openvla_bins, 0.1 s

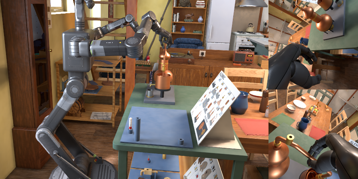R 206 -283 1833, 5 89 45, 99 1 -12, 8, tips 15 35 125, 24 58 125, 6 58 125, -10 43 56, -22 42 51. L 61 -381 2272, 25 87 43, -55 -23 80, 36, tips 15 -21 124, 24 -72 126, 7 -72 126, -10 -40 66, -21 -39 60. Base. Camera 609, 3 -95 -30

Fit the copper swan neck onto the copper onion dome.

128 130 128 128 128 128 0 128 128 128 128 128 128 128 128 128 128 128 128 128 128 128 128 128 128 128 128 128 96 128 128 128 128 128 128 128 128 128 128 128 128 128 128 128 128 128 128
